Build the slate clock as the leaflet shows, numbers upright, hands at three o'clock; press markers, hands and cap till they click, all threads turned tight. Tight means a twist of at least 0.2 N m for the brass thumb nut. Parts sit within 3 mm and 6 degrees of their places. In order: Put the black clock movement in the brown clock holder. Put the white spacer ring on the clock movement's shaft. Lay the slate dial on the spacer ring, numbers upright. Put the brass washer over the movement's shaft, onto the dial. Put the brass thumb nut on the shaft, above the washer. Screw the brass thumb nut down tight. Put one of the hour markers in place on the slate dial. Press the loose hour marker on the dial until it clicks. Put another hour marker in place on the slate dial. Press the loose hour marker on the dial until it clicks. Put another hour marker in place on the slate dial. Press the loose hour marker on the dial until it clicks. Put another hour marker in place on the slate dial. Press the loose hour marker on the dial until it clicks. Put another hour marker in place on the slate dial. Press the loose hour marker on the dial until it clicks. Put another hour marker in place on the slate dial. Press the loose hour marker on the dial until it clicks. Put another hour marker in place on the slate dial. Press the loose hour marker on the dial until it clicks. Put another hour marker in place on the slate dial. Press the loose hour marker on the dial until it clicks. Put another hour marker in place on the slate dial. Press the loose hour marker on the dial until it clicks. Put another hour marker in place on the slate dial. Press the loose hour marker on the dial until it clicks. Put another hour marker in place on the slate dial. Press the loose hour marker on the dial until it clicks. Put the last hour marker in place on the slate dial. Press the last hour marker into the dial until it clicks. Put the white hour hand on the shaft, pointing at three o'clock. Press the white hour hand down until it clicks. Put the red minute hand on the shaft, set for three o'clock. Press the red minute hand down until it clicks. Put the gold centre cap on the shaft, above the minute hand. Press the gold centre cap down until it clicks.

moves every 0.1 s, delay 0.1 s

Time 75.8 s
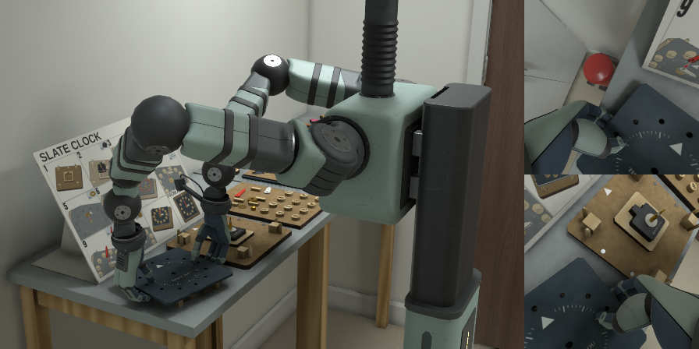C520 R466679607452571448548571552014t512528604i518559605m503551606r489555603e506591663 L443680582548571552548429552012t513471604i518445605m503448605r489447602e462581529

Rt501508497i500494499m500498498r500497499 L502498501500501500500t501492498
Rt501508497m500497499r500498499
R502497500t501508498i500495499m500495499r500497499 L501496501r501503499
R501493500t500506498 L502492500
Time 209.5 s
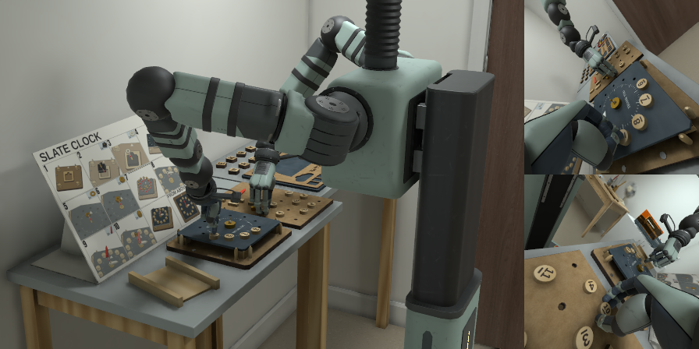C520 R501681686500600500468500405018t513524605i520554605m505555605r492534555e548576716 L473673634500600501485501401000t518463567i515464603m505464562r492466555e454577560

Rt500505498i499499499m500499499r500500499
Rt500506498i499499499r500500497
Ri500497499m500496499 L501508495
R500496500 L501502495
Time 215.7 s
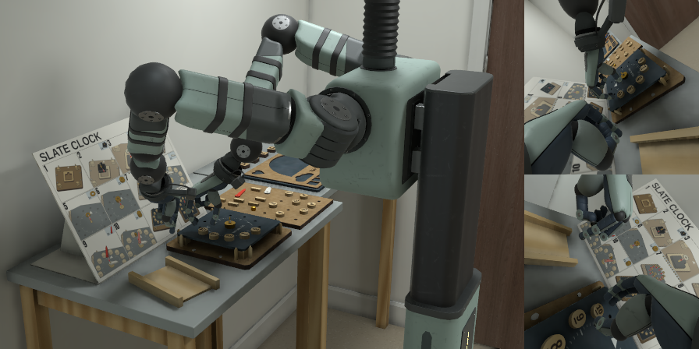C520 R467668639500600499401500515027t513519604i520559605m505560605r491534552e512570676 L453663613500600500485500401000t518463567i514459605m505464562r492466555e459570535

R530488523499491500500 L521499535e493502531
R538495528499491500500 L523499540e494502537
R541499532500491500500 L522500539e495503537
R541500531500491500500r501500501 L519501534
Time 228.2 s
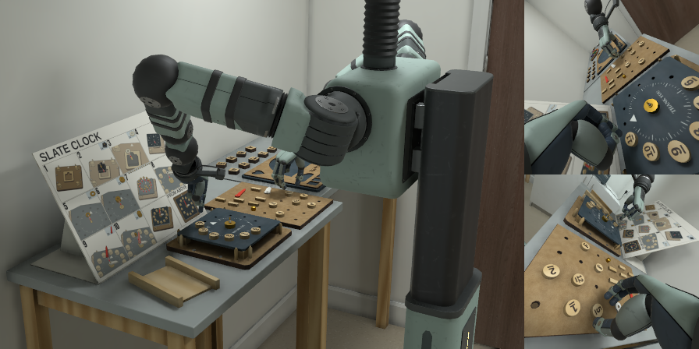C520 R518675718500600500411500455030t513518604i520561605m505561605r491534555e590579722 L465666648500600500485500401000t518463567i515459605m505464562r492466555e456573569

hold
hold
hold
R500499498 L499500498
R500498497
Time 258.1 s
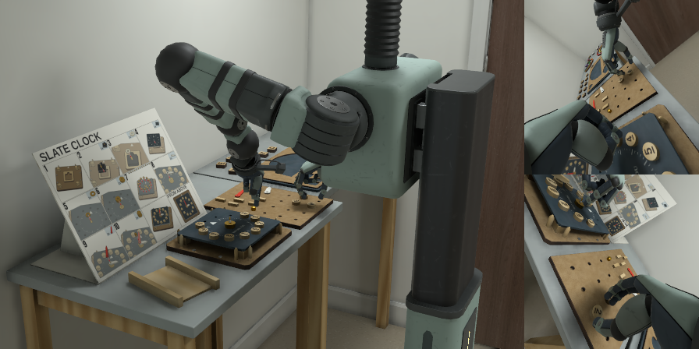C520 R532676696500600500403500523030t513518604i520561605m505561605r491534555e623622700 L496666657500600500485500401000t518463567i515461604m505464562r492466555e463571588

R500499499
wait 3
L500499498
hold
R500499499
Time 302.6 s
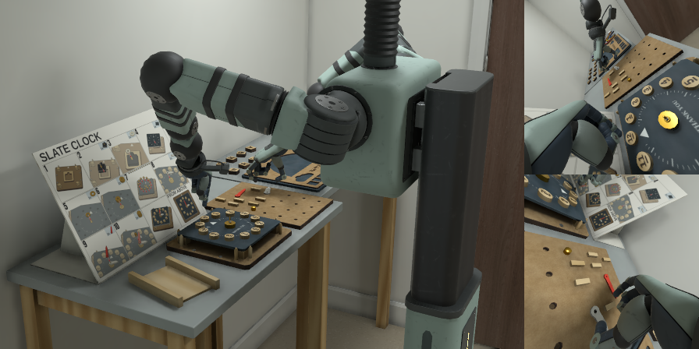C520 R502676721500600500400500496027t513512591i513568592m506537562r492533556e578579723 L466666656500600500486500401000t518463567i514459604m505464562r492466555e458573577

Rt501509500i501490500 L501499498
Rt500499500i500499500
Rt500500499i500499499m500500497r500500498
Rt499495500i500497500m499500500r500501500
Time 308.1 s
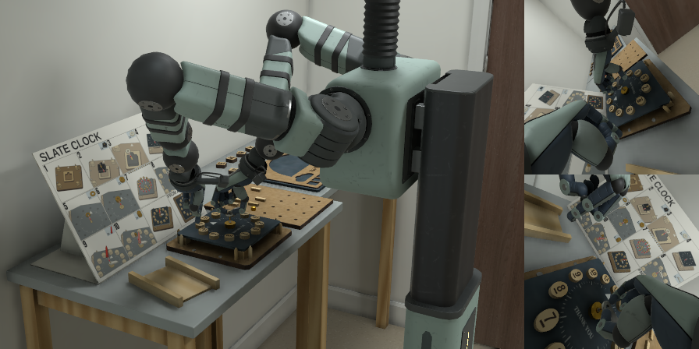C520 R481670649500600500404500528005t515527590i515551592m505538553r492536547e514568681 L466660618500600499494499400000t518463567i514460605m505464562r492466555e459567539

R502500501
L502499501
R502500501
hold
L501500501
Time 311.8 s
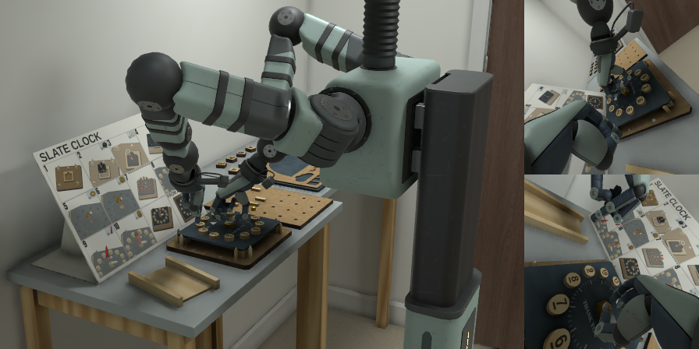C520 R481673648501600500400501501008t514524590i515554592m505536562r492534555e516567683 L466660618500600500494500400000t518463567i514460605m505464562r492466555e459566539

R500499500499460500500t500501500i500495500
R500499499498457501500t500502500i500495500
R501499499498451501500t500503500i500497500
R501499500499447500500t500503500
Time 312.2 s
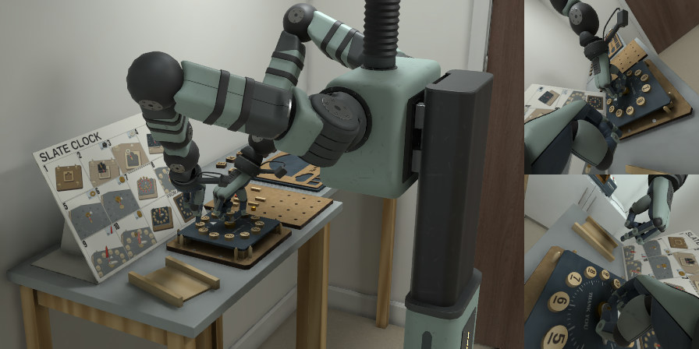C520 R481673648500600500418500442003t514526591i515549592m505536562r492534555e524566695 L466660618500600499494499400000t518463567i514460605m505464562r492466555e459566539

R501499500499447500500t500503500
R501500500499447500500t500499499i500499499
R501500500499447500500t501502498i501496498m500500499r500500499
R501499500500447499500t500502500i500499500m500500501r500500501
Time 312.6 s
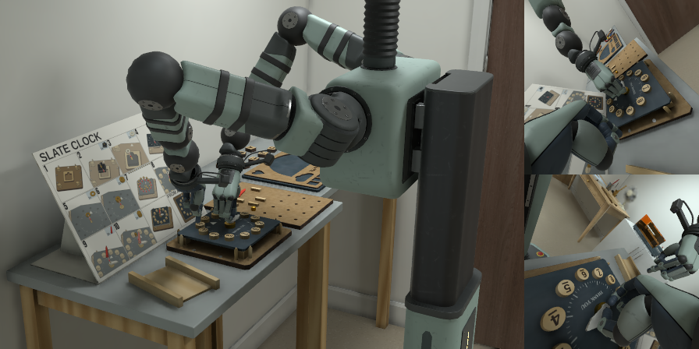C520 R481673648500600500486500401001t514528590i515548592m505536562r492534555e521568691 L466660618500600499494499400000t518463567i514460605m505464562r492466555e459566539

R502499500500447499500t500501500i500499500m500501500r500500501
R501499499500457500500t500503499i500498499m500500499r500500499
R501499499500478500500t500501500i500501500m500501500r500500499
R501499499t500501501m500500501r500500499
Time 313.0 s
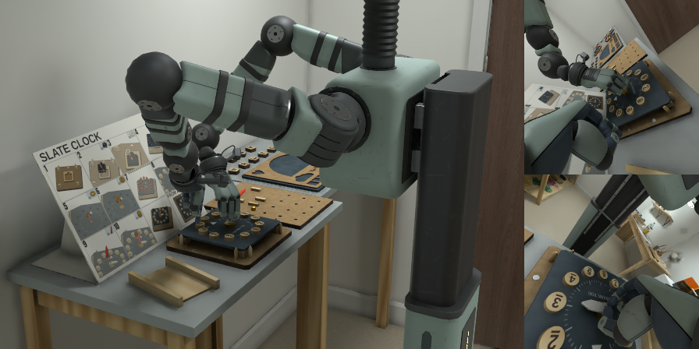C520 R480672648500600500552500415000t515531589i516546591m505536561r492534555e512571677 L466660618500600499494499400000t518463567i514460605m505464562r492466555e459566539

Rr500500501
hold
hold
hold
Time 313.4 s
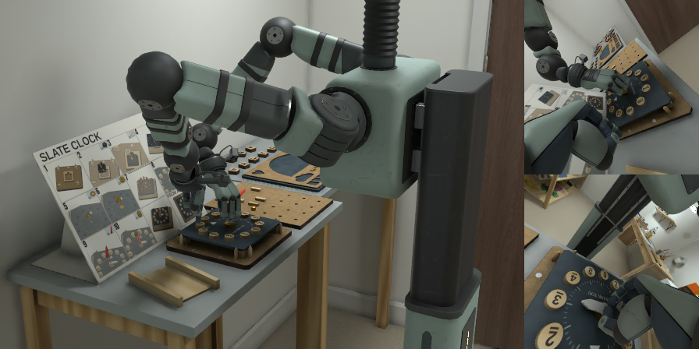C520 R481672648500600500554500416000t515531591i516547591m505537562r492534556e511571675 L466660618500600499494499400000t518463567i514460605m505464562r492466555e459566539

R501503500
R502506501
R502506501
R502507501
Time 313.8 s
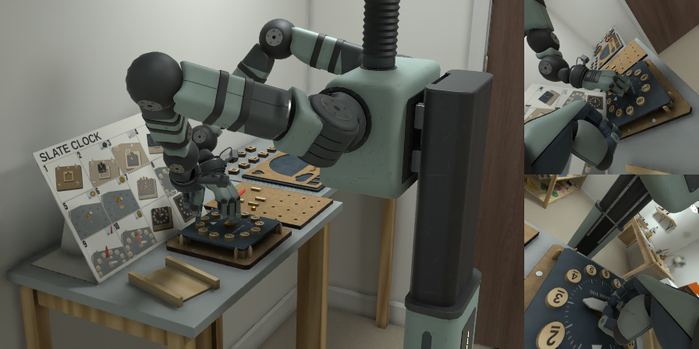C520 R480674648500600500553500415000t515531590i516548591m505537563r492534556e511572675 L466660618500600499494499400000t518463567i514460605m505464562r492466555e459566539

R502510502
R502511502500500500500t500499501i500501501
R502511502t500502500i500499501m500500499r500500499
Rt500504499i500496500m500500497r500500497
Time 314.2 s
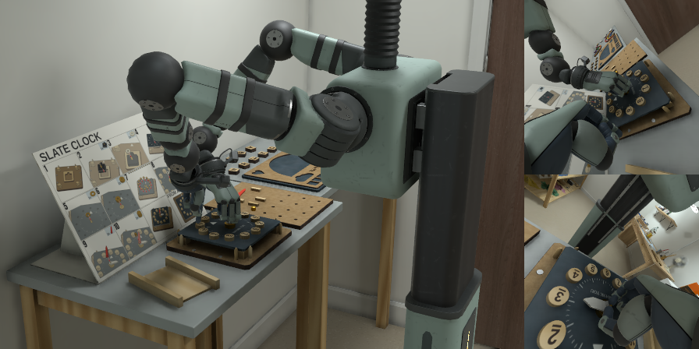C520 R480674648500600500554500416000t515531589i516548589m505537563r492534556e510573675 L466660618500600500494500400000t518463567i514460605m505464562r492466555e459566540

Rt501505499
Ri501495500m500500497
R502508502r500500498
R502502502t501502501i500499502r500500499
R502496501t500498502i499503503m500500502r500500502
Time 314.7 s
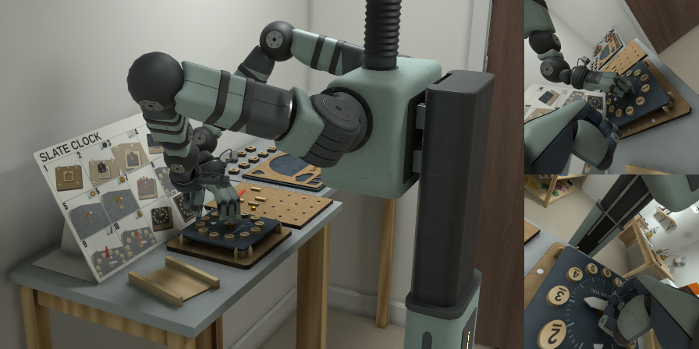C520 R480675648500600500554500416000t515532588i516546589m505537559r492534552e510574675 L466660618500600500494500400000t518463567i514460605m505464562r492466555e459567540

R502494501t500495502i499506502m500500504r500500504
R502493500t500494502i499506502m500500502r500500503
R502490500m500500502
R502488500500503500500
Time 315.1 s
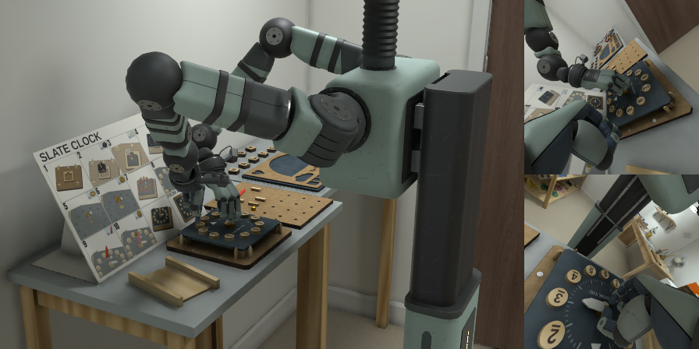C520 R480672648500600500553500415003t515528590i515552592m505537562r492534555e511572675 L466660618500600499494499400000t518463567i514460605m505464562r492466555e459566539

R502491500500517500500
R501497500500533500500i500499500e516494529
R502500501500540500500
R502500501500541501500
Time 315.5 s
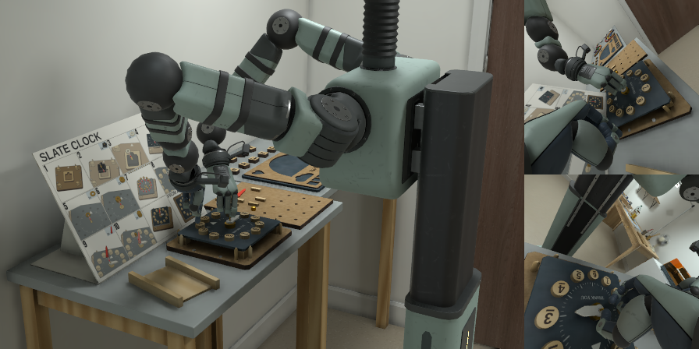C520 R480670648501600500522500403005t515527591i515552592m505537562r492534555e515568682 L466660618500600500494500400000t518463567i514460605m505464562r492466555e459566539

R501499500500541501500
R501499499500541500500
R501499499500541500500
R501499502501538500500t500499500i500502500e512499514
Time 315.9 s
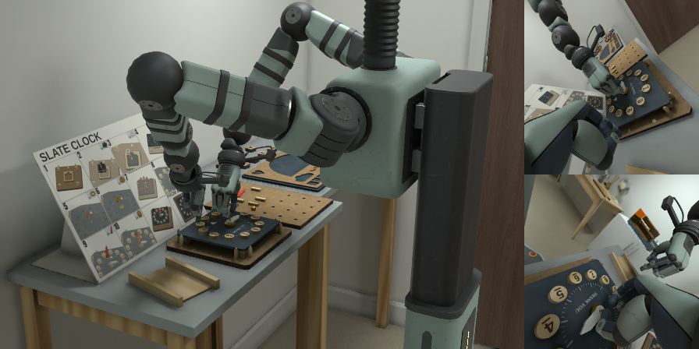C520 R480669648500600500461500408005t515526591i515552592m505537562r492534555e523565692 L466660618500600499494499400000t518463567i514460605m505464562r492466555e459566539

R502500512501525501500t499496499i499505499
R502500523500514501500
R502500531500512500500
R503500534500515500500t500498500
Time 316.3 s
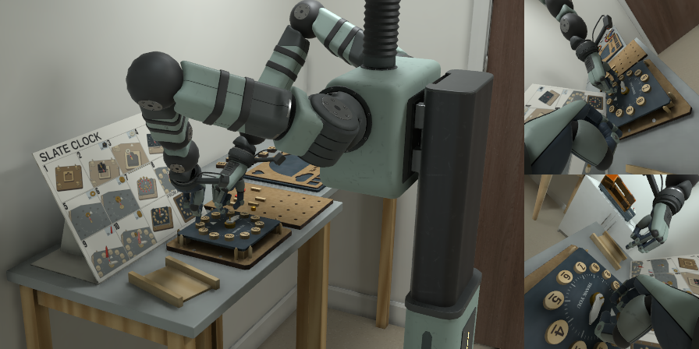C520 R481669655500600500431500428010t514523590i514556591m505537562r492534555e528564698 L466660618500600499494499400000t518463567i514460605m505464562r492466555e459566539

R503500535500517500500
R503499535500518500500
R503499535501517500500
R503500535501517500500
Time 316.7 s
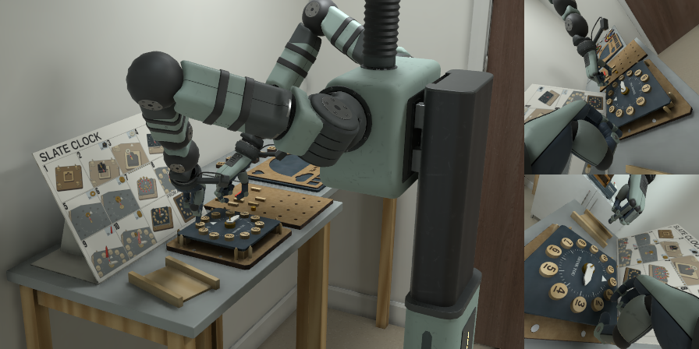C520 R481669670500600499415500448012t514522590i514557591m505537562r492534555e536564705 L466660618500600499494499400000t518463567i514460605m505464562r492466555e459566539

R502500535500518501500
R502500535500518500500
R502499536500517500500
R503499536501517500500
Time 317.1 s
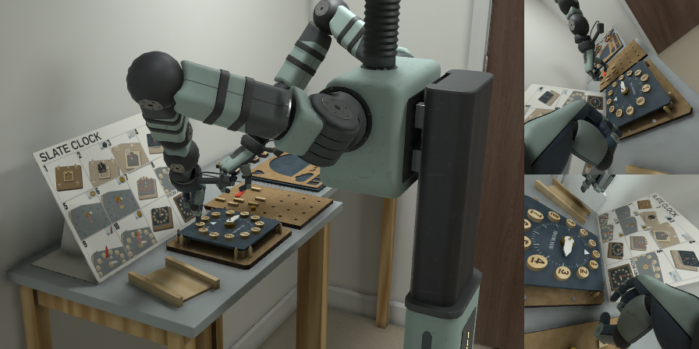C520 R482670686500600499404500472012t514522590i514557591m505537562r492534555e543564709 L466660618500600499494499400000t518463567i514460605m505464562r492466555e459566539

R503500535501518500500
R502500534500518500500
R502500535500518500500
R503502534501517500500
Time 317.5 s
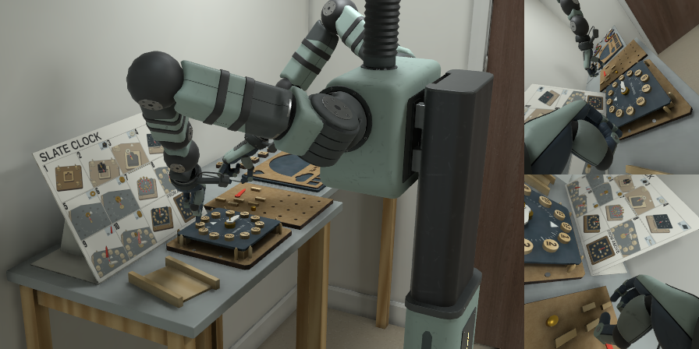C520 R482670702500600499400500499012t514522590i514557591m505537562r492534555e548565712 L466660618500600499494499400000t518463567i514460605m505464562r492466555e459566539

R503507530501517500500e503510505
R502513524500517500500
R501515514500515500500
R501514505501512500500
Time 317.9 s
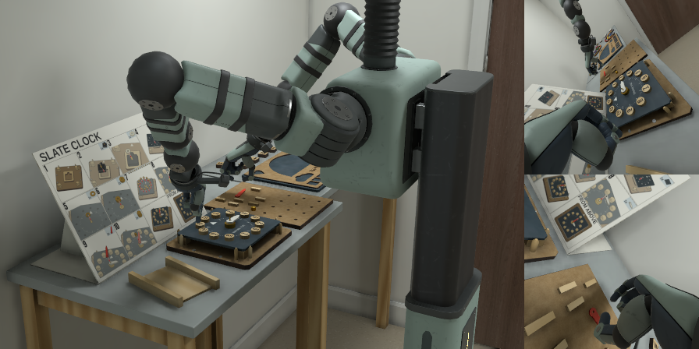C520 R483674715500600499403500525012t514522590i514557591m505537562r492534555e550568714 L466660618500600499494499400000t518463567i514460605m505464562r492466555e459566539

R501509500501507500500
hold
hold
hold
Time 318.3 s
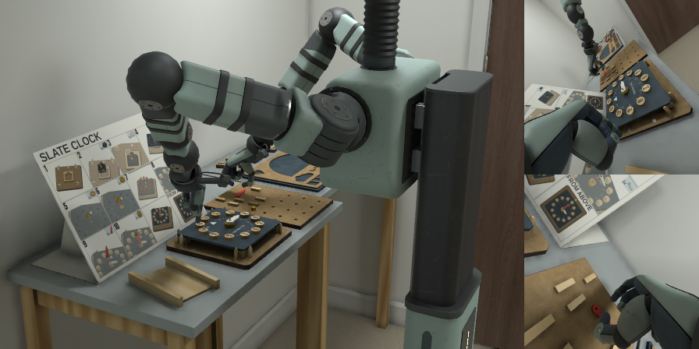C520 R483677715500600500406500533012t514522590i514557591m505537562r492534555e547571714 L466660618500600499494499400000t518463567i514460605m505464562r492466555e459566539

hold
hold
R500499499
hold
R500499499
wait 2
R501508498
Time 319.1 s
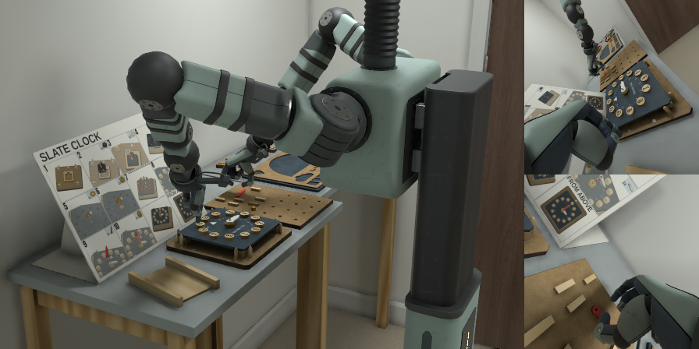C520 R483677715500600500406500533012t514522590i514557591m505537562r492534555e547571714 L466660618500600499494499400000t518463567i514460605m505464562r492466555e459566539

R502515497
R501514498
R501511499
R501507499
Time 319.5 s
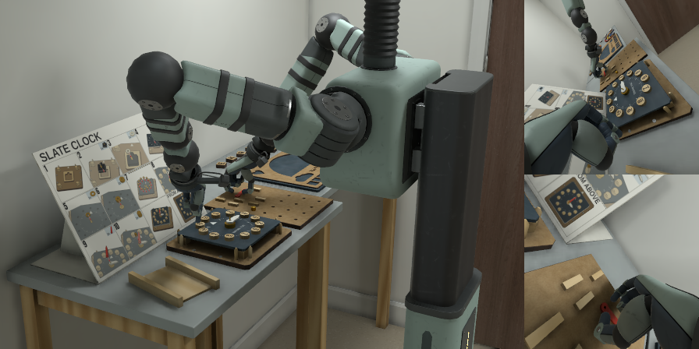C520 R483683714500600500406500533012t514522590i514557591m505537562r492534555e545574714 L466660618500600499494499400000t518463567i514460605m505464562r492466555e459566539

R501504499
R501502499
hold
hold
Rt500501500i500499501
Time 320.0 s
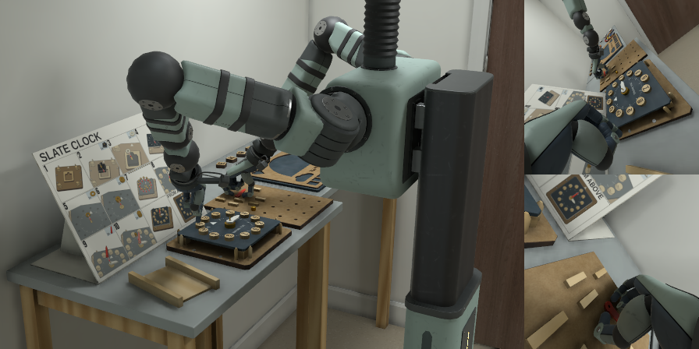C520 R483684714500600500406500533012t514522590i514556591m505537562r492534555e544576714 L466660618500600499494499400000t518463567i514460605m505464562r492466555e459566539

Rt500505500i500496501
hold
Ri500496500
Ri500495500
Rt500501500
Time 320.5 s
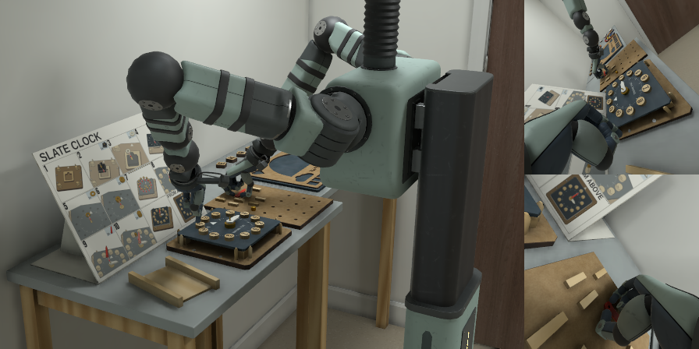C520 R483684714500600500406500533005t514527590i515552591m506537562r492534555e544576714 L466660618500600499494499400000t518463567i514460605m505464562r492466555e459566539

Rt500502501i500498501
Rt500500499i500499500
Rt501502498i501498498m500500498r500500498
Rm500500497
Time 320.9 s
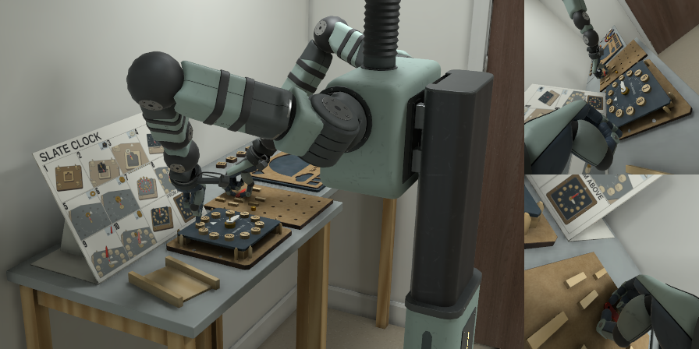C520 R483684714500600500406500533004t514527590i515551591m506537562r492534555e544576714 L466660618500600499494499400000t518463567i514460605m505464562r492466555e459566539

R501499500t501504499i501496499r500500497
R501496500m500500497
R501492499t500503499m500500497r500500498
R500489499t500504498i500495498r500501498
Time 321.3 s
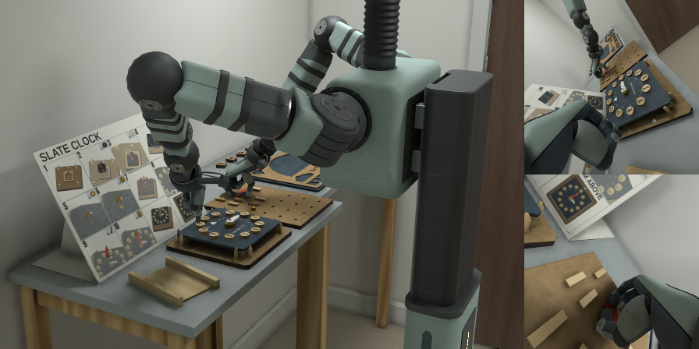C520 R483684714500600500406500533004t515527590i516550591m506537559r492534552e544576714 L466660618500600499494499400000t518463567i514460605m505464562r492466555e459566539

R500488500t500505498i500494498m500500498
R500485500t501506498m500500498r500500498
R501482499500498500500t500507497i501493497m500500497r500500498
R501476497500491500500
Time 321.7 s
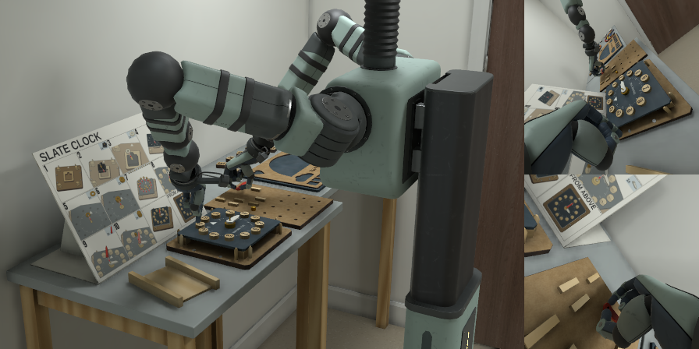C520 R483678714500600500406500533004t515527590i515549592m506537556r492534550e546572714 L466660618500600499494499400000t518463567i514460605m505464562r492466555e459566539

R500473493500485500500
R500480482500482500500t501508497m500501499r500501498
R499489472500482500500
R499495467500482500500e497498498
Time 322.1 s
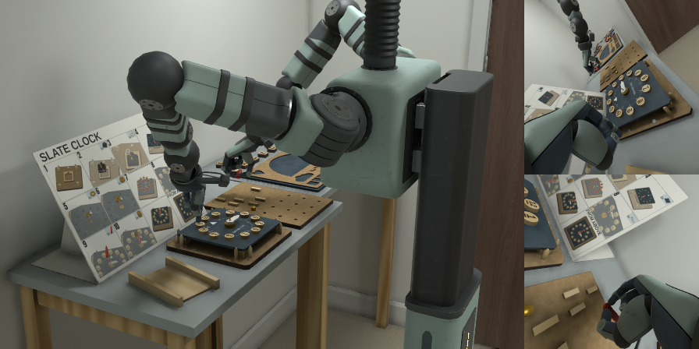C520 R483669709500600500401500511004t514527591i515549592m506537554r492535548e550565713 L466660618500600499494499400000t518463567i514460605m505464562r492466555e459566539

R498497465499482500500
R499499465499483500500
R499499465500483500500
R499500466500482500500
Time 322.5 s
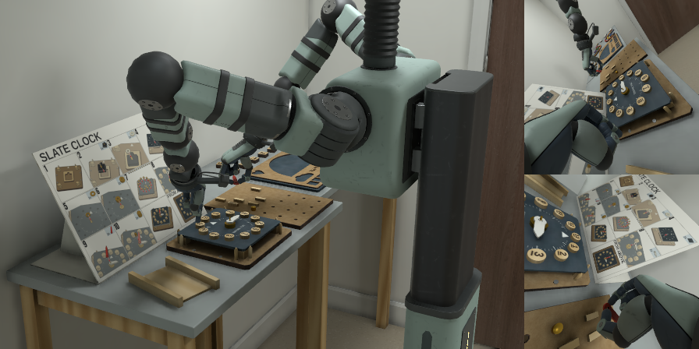C520 R482668694500600500401500484004t514527591i515549592m506538553r492536547e548564712 L466660618500600499494499400000t518463567i514460605m505464562r492466555e459566539

R499500465499482500500
R499499465499482500500
R499499466500482500500
R499499466500483500500
